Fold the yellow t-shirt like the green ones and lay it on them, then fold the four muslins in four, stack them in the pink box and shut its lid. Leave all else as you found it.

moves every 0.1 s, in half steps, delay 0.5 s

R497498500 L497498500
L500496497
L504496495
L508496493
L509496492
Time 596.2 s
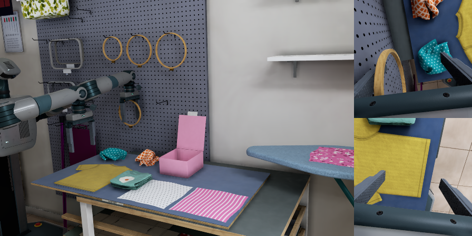C511 R381609658500600500449500414128e322554598 L425601776500600500449500414128e382543704

L510496490
L510494490
L510494490
L512494491
L512494491
L512494491
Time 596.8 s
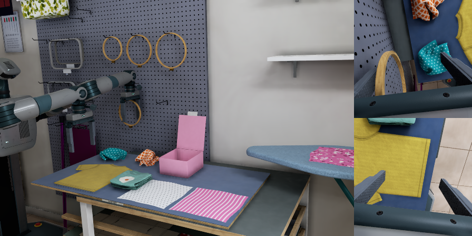C511 R381609658500600500449500414128e322554598 L426600775500600500449500414128e382543704

L510494490
L510494490
L510496490
L512496491
L512496491
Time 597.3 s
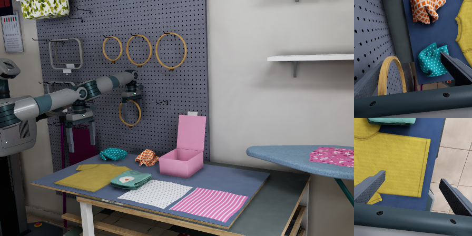C511 R381609658500600500449500414128e322554598 L428600773500600500449500414128e382543703

L512494491
L510494490
L510494490
L510494490
L510494490
